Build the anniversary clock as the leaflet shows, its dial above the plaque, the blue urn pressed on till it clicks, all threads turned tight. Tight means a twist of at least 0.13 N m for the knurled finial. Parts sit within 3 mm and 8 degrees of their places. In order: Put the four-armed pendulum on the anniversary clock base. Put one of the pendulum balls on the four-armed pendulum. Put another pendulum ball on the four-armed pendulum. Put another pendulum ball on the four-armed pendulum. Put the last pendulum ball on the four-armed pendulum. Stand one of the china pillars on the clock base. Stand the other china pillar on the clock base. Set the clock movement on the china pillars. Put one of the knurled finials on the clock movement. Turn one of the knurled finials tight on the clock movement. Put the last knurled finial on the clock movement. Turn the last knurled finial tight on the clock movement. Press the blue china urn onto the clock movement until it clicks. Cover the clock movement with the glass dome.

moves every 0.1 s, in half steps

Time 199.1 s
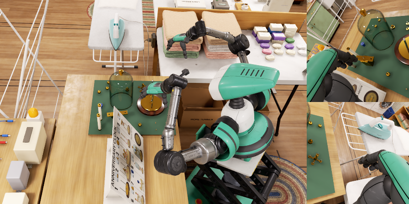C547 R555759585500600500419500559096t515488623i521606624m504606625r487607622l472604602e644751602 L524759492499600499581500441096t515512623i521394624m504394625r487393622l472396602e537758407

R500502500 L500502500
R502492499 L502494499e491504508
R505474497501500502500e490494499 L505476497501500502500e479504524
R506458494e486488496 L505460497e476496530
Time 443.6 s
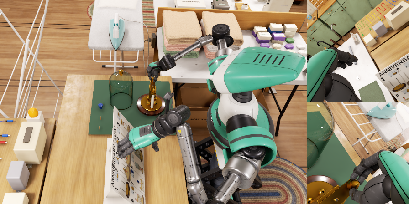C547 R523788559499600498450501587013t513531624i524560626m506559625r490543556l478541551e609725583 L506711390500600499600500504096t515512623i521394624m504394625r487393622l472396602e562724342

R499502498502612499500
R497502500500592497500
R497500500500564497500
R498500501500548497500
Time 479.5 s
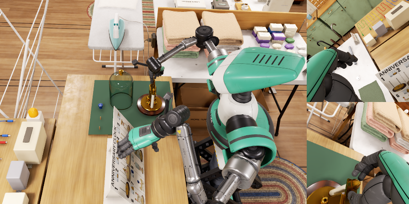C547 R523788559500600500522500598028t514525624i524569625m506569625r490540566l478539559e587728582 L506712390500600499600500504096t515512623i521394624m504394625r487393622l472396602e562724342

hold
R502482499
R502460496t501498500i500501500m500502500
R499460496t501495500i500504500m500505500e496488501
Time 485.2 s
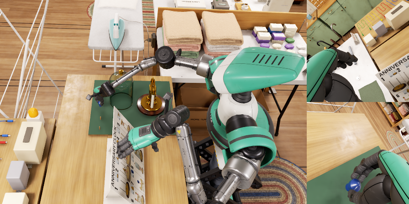C547 R450819538503600502446500584020t515528624i523562625m506563625r490540561l479540555e536733540 L506712390500600499600500504096t515512623i521394624m504394625r487393622l472396602e562724342

R503426500500498500500l500500498e509452523
R506420501500494500500r500501497l500500498e511448526
R507414503500488500500e520448535
R515406504499476498500r500501498l500501498e532446549
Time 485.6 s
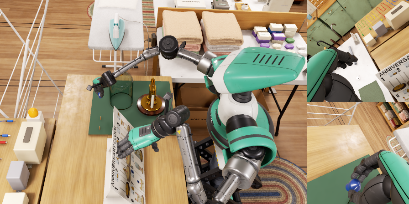C547 R451799538503600503440500580020t515528624i523562625m506563625r490541558l479540553e539722546 L506712390500600499600500504096t515512623i521394624m504394625r487393622l472396602e562724342

R525398504499466498500t501511497m500494498r500501498e548442561
R536394506500458500500t501512497i499495498e562448571 Le502498499
R549400507500452500500t501514497i499494498m499493498r499501499l500501499e574460573
R563408509499446498500m499493497r499502499
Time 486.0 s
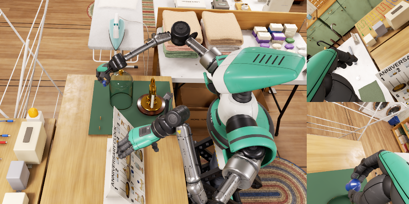C547 R459776539502600504417499556019t515528624i523562625m506563625r490542556l478541551e552711561 L506712390500600499600500504096t515512623i521394624m504394625r487393622l472396602e562724341

R574420511499442498500
R588436514499440498500
R601454514499440498500
R610476513497440500500
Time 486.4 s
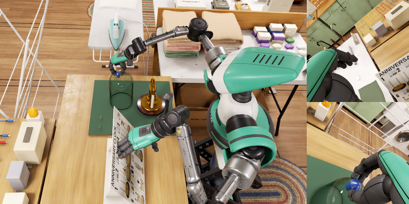C547 R479763542500600505401499515019t515529624i523562625m506563625r490543556l478542551e575715577 L506712390500600499600500504096t515512623i521394624m504394625r487393622l472396602e562724341

R614494515499440498500
R615512517499442498500
R614524515499444498500e611584507
R612536516499448498500e609584494
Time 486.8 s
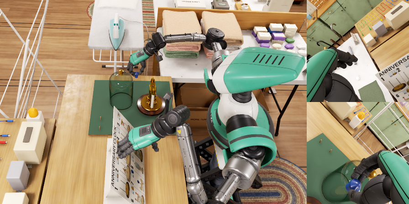C547 R503765544497600504404499473019t515529624i523562625m506563625r490543556l478542551e601732583 L506712390500600499600500504096t515512623i521394624m504394625r487393622l472396602e562724341

R606544515499452498500e599578481
R596550515499460498500e591568473
R581550511498468497500e575550471
R556552510499480496500e551528479
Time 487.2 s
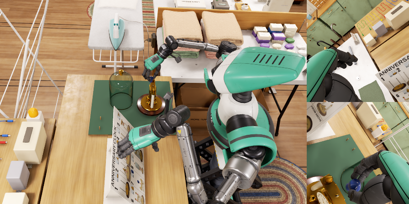C547 R522775546496600503415499448019t515529624i523562625m506563625r490543556l478542551e621747578 L506711390500600499600500504096t515512623i521394624m504394625r487393622l472396602e562724341

R529550506500490497500e528512488
R511532505t500511497i500495499m500494498
R502514503499498498500t500509498i500496499m500495499
hold
